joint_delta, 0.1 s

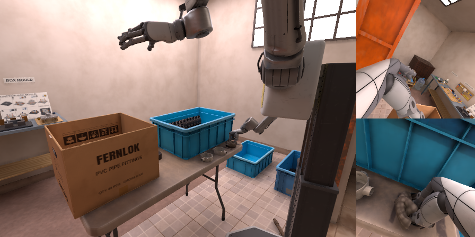R joints -20 65 -40 96 -33 -20 124, 351 -467 24, 10 23 -97, 93 -37 1, 0, tips 16 37 135, 25 53 135, 6 53 136, -11 47 60. L joints -3 127 28 132 -125 76 -11, 533 381 707, 92 -14 -37, -19 -98 -8, 104, tips 9 10 133, 25 -112 135, 7 -113 135, -11 -113 131. Torso joints 864. Base. Camera 60 908 612, 48 -84 -26, -87 -50 -1

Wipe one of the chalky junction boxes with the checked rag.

R521489469517517463482499t506540482i494482492m498482489r500500500 L498503501498501499501500 B500500500
